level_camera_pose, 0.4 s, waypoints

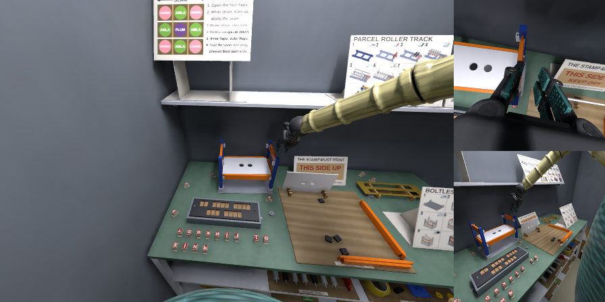R 309 474 703, 2 83 56, 99 8 -15, 30. Base. Camera 806, 0 58 81, 100 0 0
R577618426502583556599508485030 B500500500

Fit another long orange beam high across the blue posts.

R602626411506589544572527436036
